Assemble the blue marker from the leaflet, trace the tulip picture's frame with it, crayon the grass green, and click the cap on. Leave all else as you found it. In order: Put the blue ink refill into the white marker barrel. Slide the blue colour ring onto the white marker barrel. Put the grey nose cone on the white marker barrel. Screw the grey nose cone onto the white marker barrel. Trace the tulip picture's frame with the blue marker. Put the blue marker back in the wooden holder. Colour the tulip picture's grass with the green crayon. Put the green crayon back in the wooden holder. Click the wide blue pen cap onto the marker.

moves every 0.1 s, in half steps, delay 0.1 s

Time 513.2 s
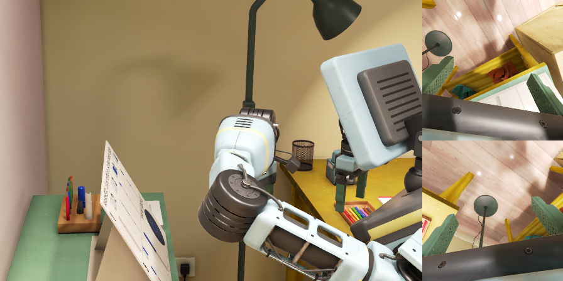C516 R592653649500600499442499418110e651612698 L528642596500600500443501418110e514604522

hold
R500496500 L500496500e497506503
R500486500e492508503 L500484500e491514507
R500472500e487508506 L502472501e489512511
R500462500e488494502 L502460501e493500512
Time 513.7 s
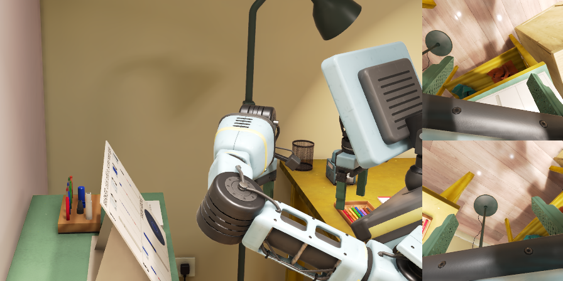C516 R592650649500600499443499418110e649613698 L528639596500600501443501418110e513606523

R500452500e490484498 L502450501e497492514
R503452499502500501500e490482498 L500452500502500501500e499488513
R502456501e493480497 L500458500e499484508
R500456500e494474498 L500458500e501478509
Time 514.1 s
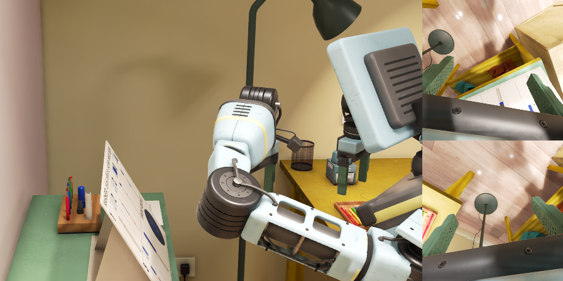C516 R592640649499600500443500418110e647609698 L528629596500600501443501418110e512603526

R498458499e497472497 L500456500e503474510
R500464500e497474497 L500462500e503476508
R500468500e498478499 L500468500e501480507
R500462500e499474497 L500464500e502474505
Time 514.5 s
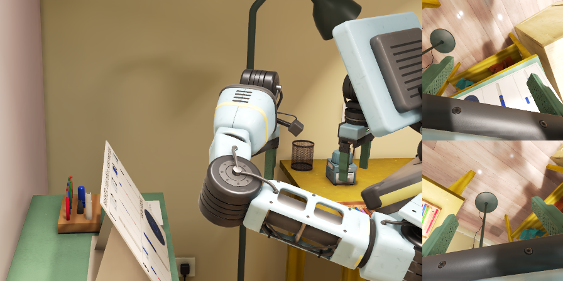C516 R592632649499600500443500418110e647603697 L528620596500600501443501418110e513598527

R500460500e497472497 L500460500e504472506
R500464500e497476497 L500464500e503474508
R500464500e497474497 L500464500e504474506
R500468500e499476497 L500468500e503474503
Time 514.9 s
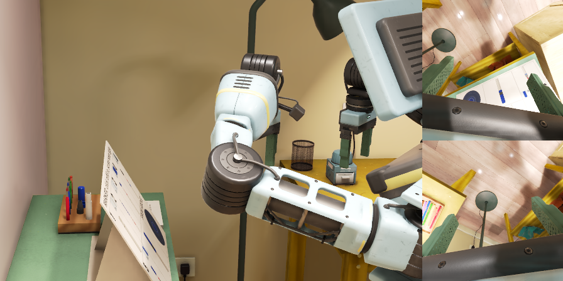C516 R592623649499600500442500418110e646597696 L528612596500600501443501418110e514593528

R500462500e497474497 L500462500e505468504
R500460500e497472497 L500460500e506460502
R499468502e500476496 L500468500e505462498
R499482502498500499500e499488497 L499484502498500499500e503474497
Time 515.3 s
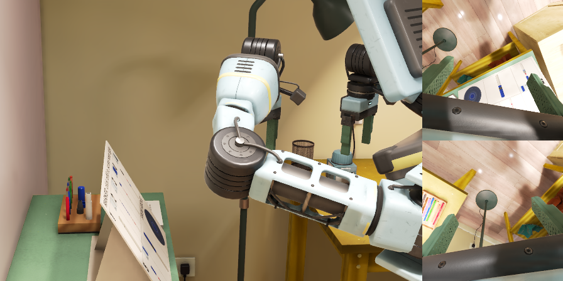C516 R592615649499600500443499418110e646592696 L528604596500600501443501418110e515585528

R499496502e498504499 L497498501
hold
hold
hold
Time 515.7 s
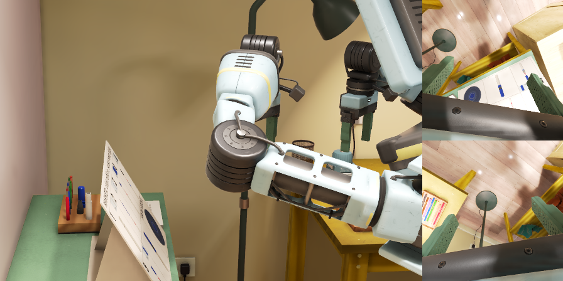C516 R592615649500600499443499418110e645593696 L527604596500600500443500418110e515584528

hold
R504506512e517494505 L488508497e496498488
R511516530e542490508 L474516494e499492476
R521528556e570486513 L471516493e498490473
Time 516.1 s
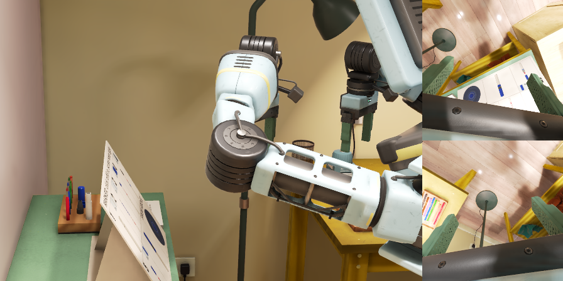C516 R593617652500600499443499418110e649592697 L525606595500600500443501418110e515583526

R527536578500500500500e590488512 L477512493e499492480
R531542588e587508509 L488508497
R532544593e579522506
R532546593
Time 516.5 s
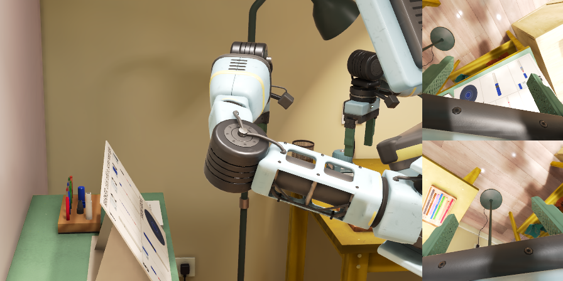C516 R599626670500600499443499418110e668593699 L522608594500600500443501418110e515582523

R532546593
R532546591
R532544593
R532544593501500498500
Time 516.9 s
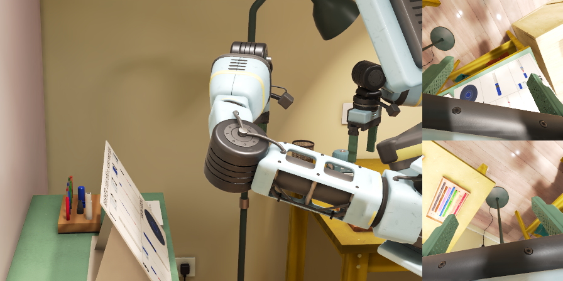C516 R606636689499600499443499418110e681599698 L522608594500600501443501418110e515582523

R531544590
R528540580
R524534568
R517524548
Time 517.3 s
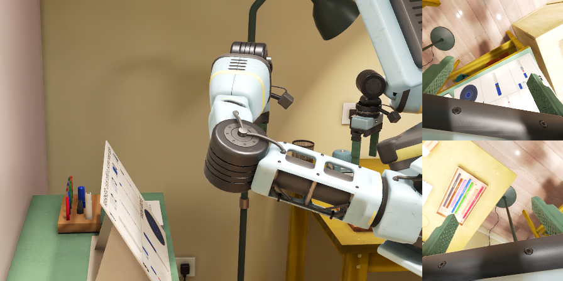C516 R612644707500600499443499418110e687602697 L522608594500600501443501418110e515582523

R511514530
R504506512
hold
hold
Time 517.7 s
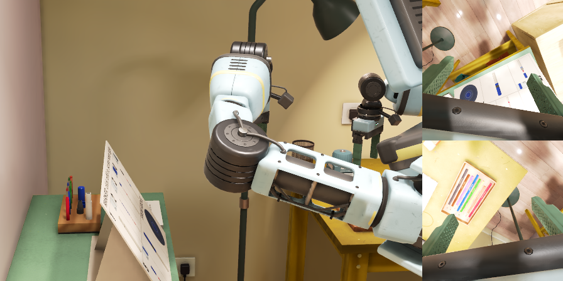C516 R613646711500600499443500418110e688602697 L522608594500600500443501418110e515582524

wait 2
B502500500
B508499499
R499500502 B516498498
B525498497
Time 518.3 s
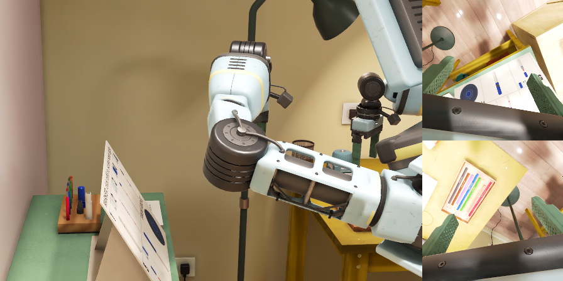C516 R612646713500600500443500418110e686602699 L520607596500600501443501418110e512582526

B533497496
B541496495
B548495494
B554494494
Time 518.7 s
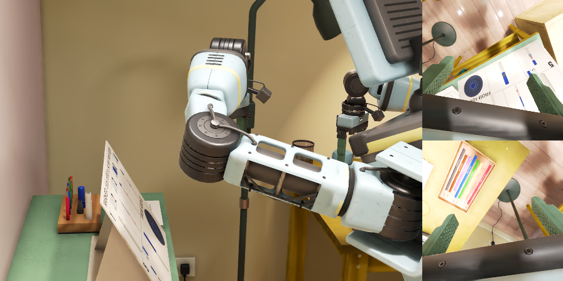C516 R601646724500600500441500419110e676602709 L508607609500600501441501419110e499582539

B559494493
B564493492
B567493492
B569493492
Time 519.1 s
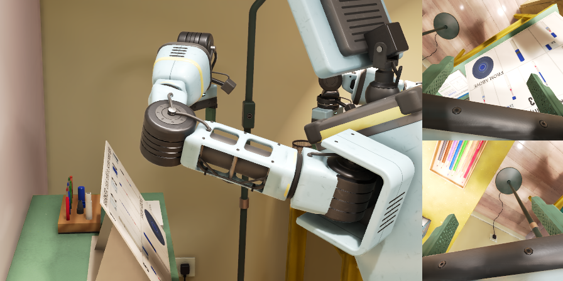C516 R584646744500600500440500420110e659602726 L488608631500600501440501420110e478582560

B571493492
B571492491
B570492491
B569493492
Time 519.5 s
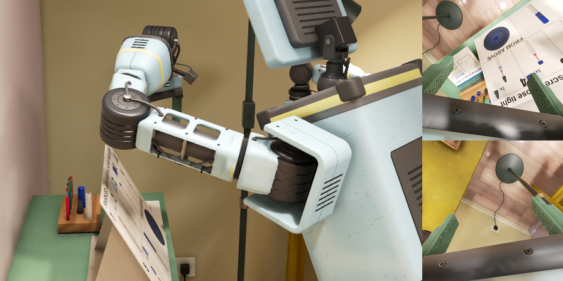C516 R566646765500600500437500422110e640602746 L467608655500600500438501422110e456582585

B565494493
B561494493
B557494493
B551494494
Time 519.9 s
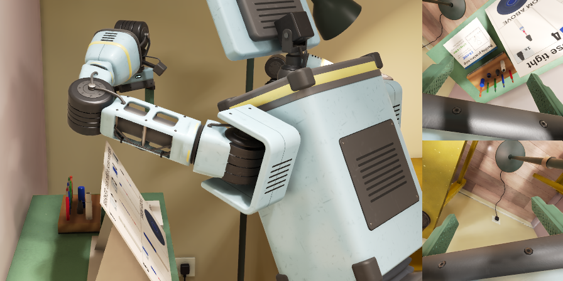C516 R550646785500600499436500423110e624602764 L449608677500600500436501423110e436582607

B544495495
B537496495
B529497496
B521498497
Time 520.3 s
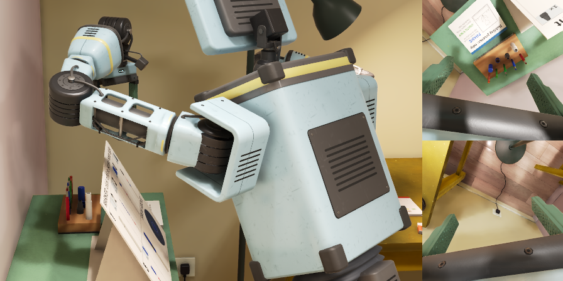C516 R541646797500600499435500424110e615602775 L438608691501600500435501424110e425582621

B512499499
hold
hold
hold
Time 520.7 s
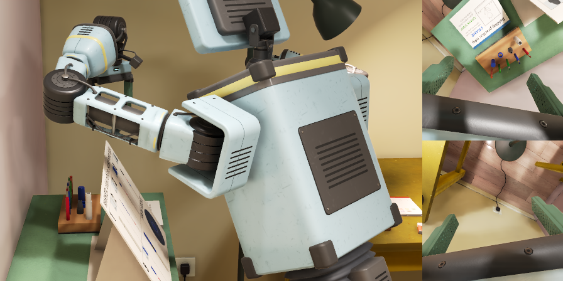C516 R540646799500600499435500424110e613602778 L437608693500600500435501424110e422582623

hold
hold
L499500502500488500500e503484497
L499496502500472500460e506472491
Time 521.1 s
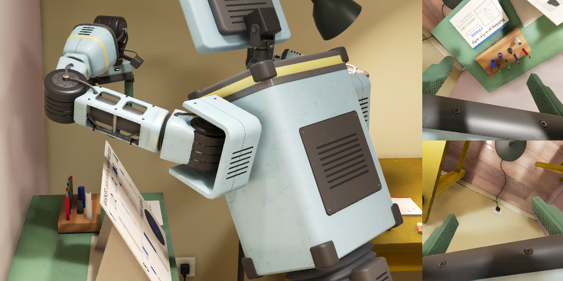C516 R540646799500600499435500424110e613602778 L437608693500600500437501422110e423581623

L491496501501450503460e512448481
L478500500503432508460e514442476
L460510492504424512460e509462473
L444522484504424517460e499490476
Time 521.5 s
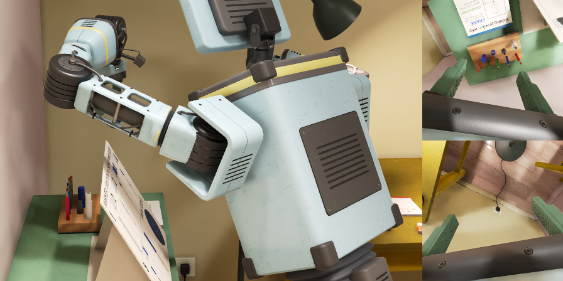C516 R540646799500600500435500424110e613602778 L432608693495600501478500403061e425571618

L432544477501430518465e493510475
L427560473500438517500
L429576472498448516500
L437586475497458514500
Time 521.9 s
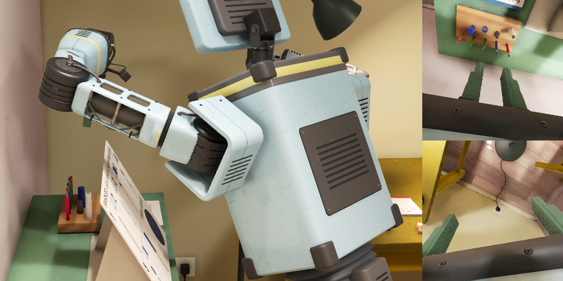C516 R540646799500600500435500424110e613602778 L417620687483598496524500403026e423575614

L447596476497470512500
L460600482496480509500
L475592488497490507500
L487576495e494528500
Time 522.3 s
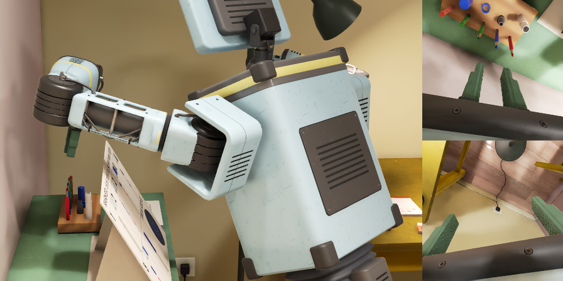C516 R540646799500600500435500424110e613602778 L408641683478597490541500409026e420584612

L496552499e497514501
L500530500
L500514500499500502500
L500504500
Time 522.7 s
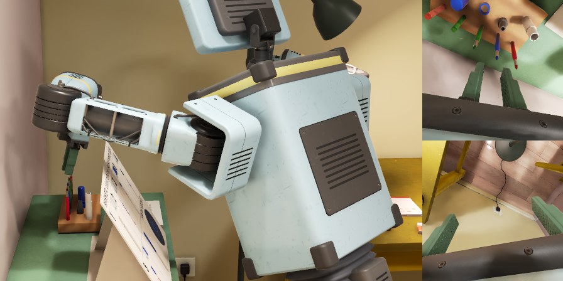C516 R540646799500600500435500424110e613602778 L407648683476597489541500409026e420587613

hold
hold
L500510496
L501522492503500499500
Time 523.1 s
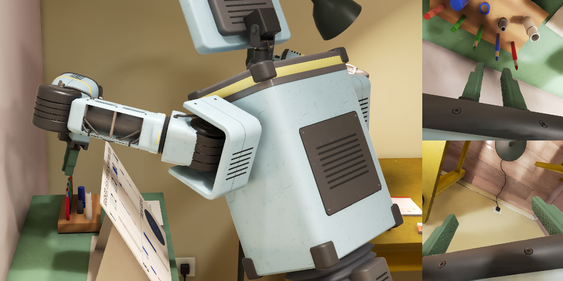C516 R540646799500600500435500424110e613602778 L408649683476596489541500409026e420587613

L501534492
L501540496
L501536498
L500528500
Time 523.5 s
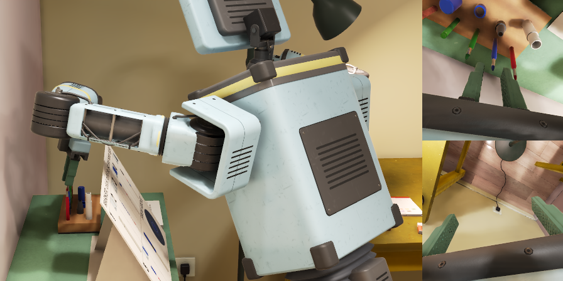C516 R540646799500600500435500424110e613602778 L408657682477597490541501409026e419591612

L500520500
L500514500
hold
L500502500
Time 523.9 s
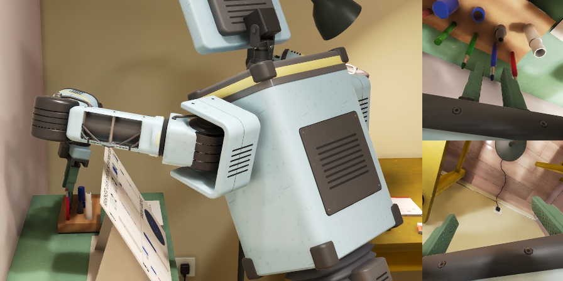C516 R540646799500600500435500424110e613602778 L408660682476597490541501409026e419592612

L500500500500500500474
hold
hold
hold
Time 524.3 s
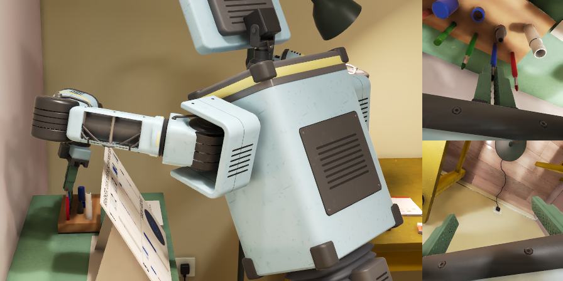C516 R540646799500600500435500424110e613602778 L408660682476597490541501409004e419592612

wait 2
L500492500
L500480500
L500464500
L500452500500496500500
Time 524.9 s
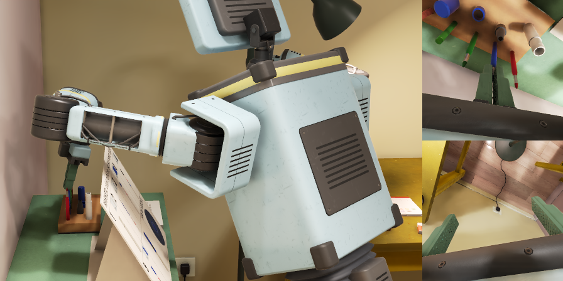C516 R540646799500600500435500424110e613602778 L408657682477597490541501409004e419591611

L505442498500478500500
L512438492498456499500
L524440488498442499500e508466512
L535444484500438500500
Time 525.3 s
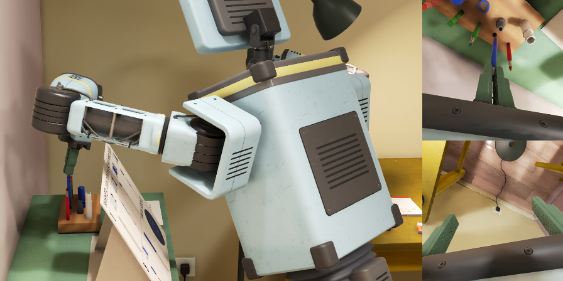C516 R540646799500600500435500424110e613602778 L410645681480597485560500420004e420585613

L540450482500440500500
L541456480500444500500
L539466483498450499500
L534478486498458499500
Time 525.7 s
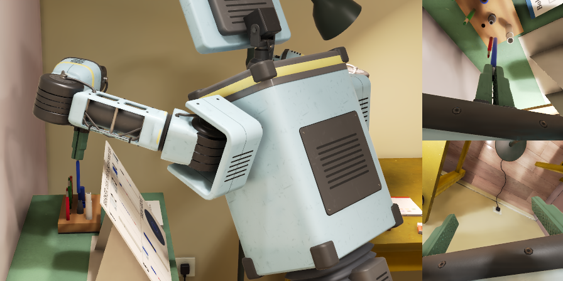C516 R540646799500600500435500424110e613602778 L418635677487597478588501452004e421580612

L525490491500468500500
L516500493500476500500
L509506495
L501508498501496498500
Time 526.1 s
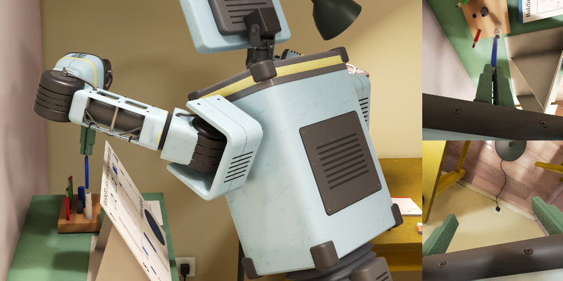C516 R540646799500600500435500424110e613602778 L423633675493597476596500472004e421580612

L500506500
hold
hold
hold
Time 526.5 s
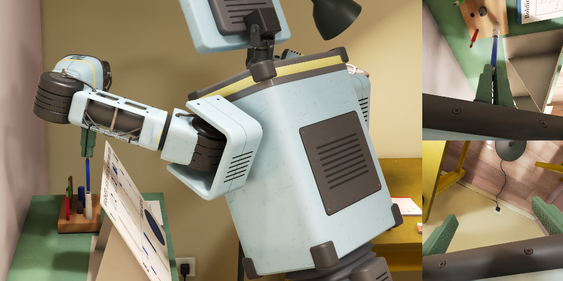C516 R540646799500600500435500424110e613602778 L423634675494597476596499473004e421580611

L497502501
L497506501
L500512500
L502518501e500500500
L500526500
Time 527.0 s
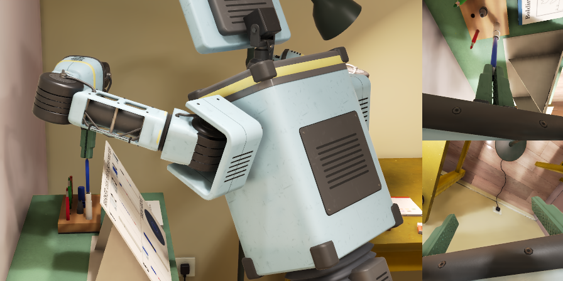C516 R540646799500600500435500424110e613602778 L423636675494597476596499473004e421581612

L500532500
L500544500
L500552500
L500554500
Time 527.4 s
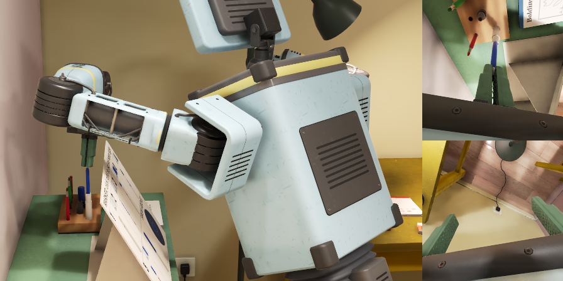C516 R540646799500600500435500424110e613602778 L423644675494597476596499473004e420585612

L500552500
L500542500
L500528500
L500518500
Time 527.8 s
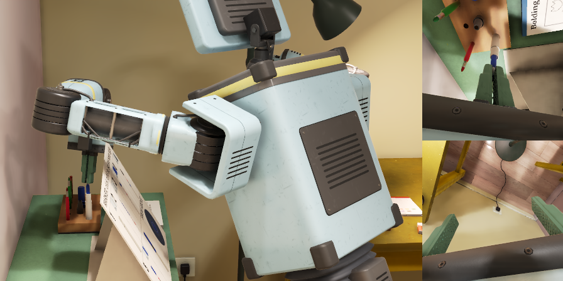C516 R540646799500600500435500424110e613602778 L423654675494597476596499473004e419589613

L500514500
L500510500
L500512500
hold
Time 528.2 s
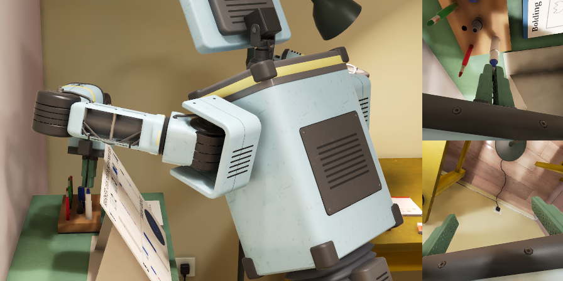C516 R540646799500600500435500424110e613602778 L423655675493597476596500473004e419590613

hold
L498506499
L498500499500500500522
hold
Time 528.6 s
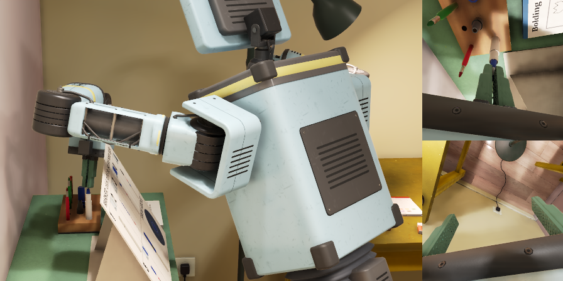C516 R540646799500600500435500424110e613602778 L423655675494597475596499473011e419590613

hold
hold
hold
hold
Le503482503
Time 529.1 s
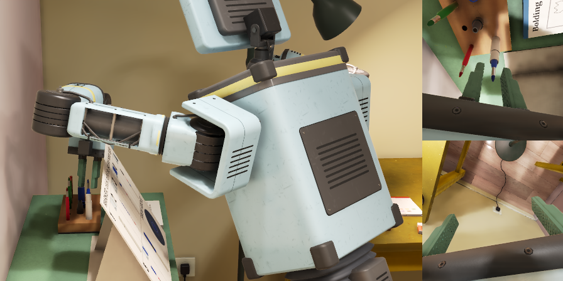C516 R540646799500600500435500424110e613602778 L423655675493597475596500473026e419590613

Le504468506
Re500498500 Le508460507
Le510462508
Le511460509
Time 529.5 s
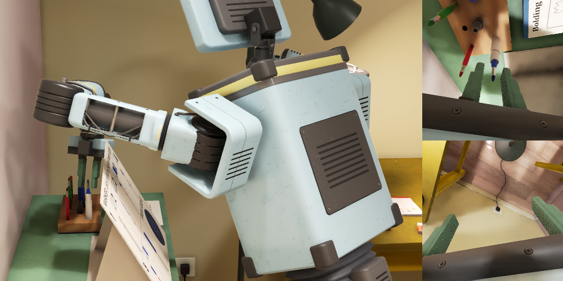C516 R540646799500600499435500424110e613602778 L423655675493597476596500473026e421582615

Le510468508
hold
hold
hold
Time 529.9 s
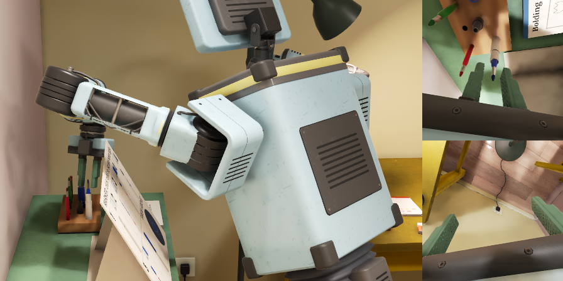C516 R540646799500600500435500424110e613602778 L423655675493597476596500473026e422578616

hold
L503506514
L504516534500500500506
L494532558
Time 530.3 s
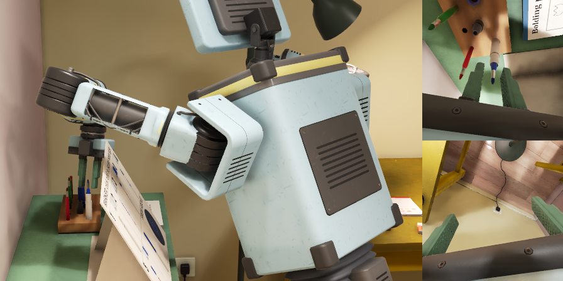C516 R540646799500600500435500424110e613602777 L423657678493597476596500473029e422579619

L481540574
L472540571
L469532556
L472522536
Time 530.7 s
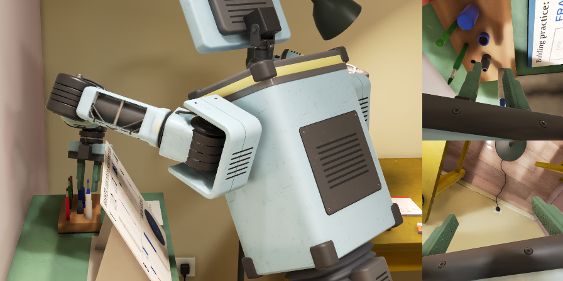C516 R540646799500600500435500424110e613602778 L418665692494597475596499473032e425587633

L481512520
L492506510
hold
hold
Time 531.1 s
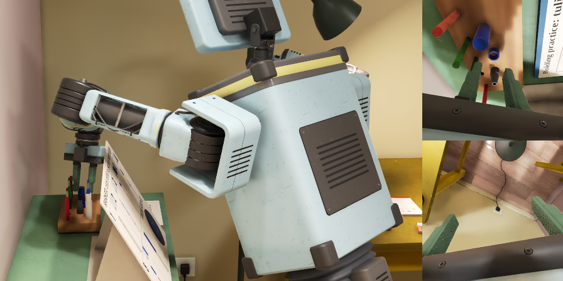C516 R540646799500600500435500424110e613602778 L416666695493597475596500473032e425589636

hold
L498500499
L498502499
L498516499
L498530499
L500538500e501514507
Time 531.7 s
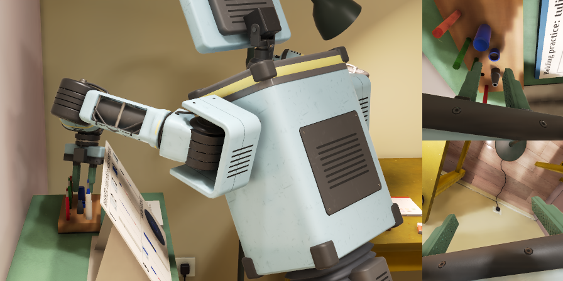C516 R540646799500600500435500424110e613602778 L415668695493597476596500473032e425590637

L500538500
L502528501
L500518500
L500508500
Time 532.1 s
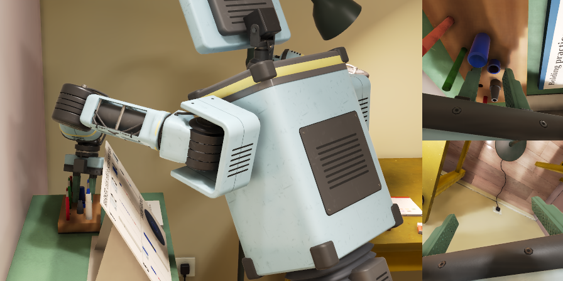C516 R540646799500600500435500424110e613602778 L415675695493597475596500473032e426593638

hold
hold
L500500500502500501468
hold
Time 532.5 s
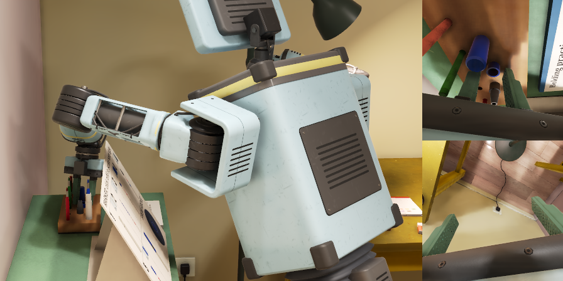C516 R540646799500600500435500424110e613602778 L415676695493597476596500473023e425593638

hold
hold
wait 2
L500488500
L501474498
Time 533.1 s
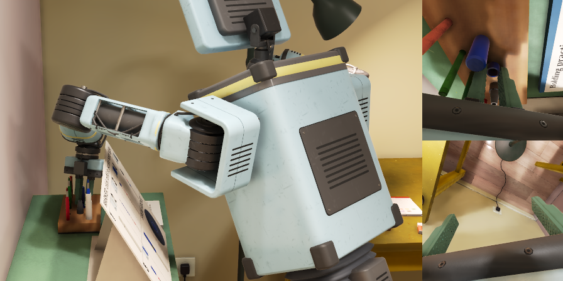C516 R540646799500600500435500424110e613602778 L415675695493597476596500473018e425593637

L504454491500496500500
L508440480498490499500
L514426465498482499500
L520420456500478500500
